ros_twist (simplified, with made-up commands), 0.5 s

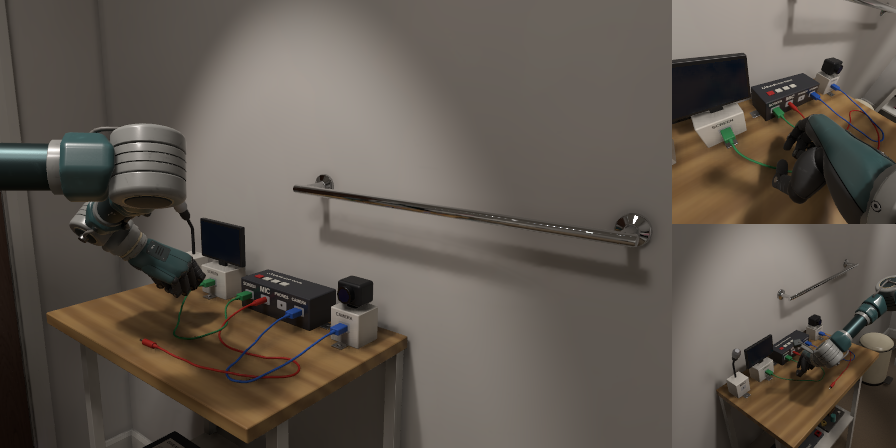R 549 -180 60, 42 22 -88, 46 -89 0, 7, tips 17 31 106, 18 63 108, 6 43 74, -10 41 66, -21 39 59. Base. Camera -181 -1005 441, 83 52 -22, 53 -85 1

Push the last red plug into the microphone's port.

twist: {linear: {x: -0.062, y: -0.040, z: 0.000}, angular: {x: -0.02, y: 0.01, z: 0.74}}
gripper: {position: 0.006}
thumb: {thumb_x: 0.000, thumb_y: 0.000, thumb_z: 0.000}
index: {index_x: 0.000, index_y: 0.000, index_z: 0.000}
middle: {middle_x: 0.000, middle_y: 0.000, middle_z: 0.000}
ring: {ring_x: 0.000, ring_y: 0.000, ring_z: 0.000}
little: {little_x: 0.000, little_y: 0.000, little_z: 0.000}
cmd_vel: {linear: {x: 0.000, y: 0.000}, angular: {z: 0.000}}
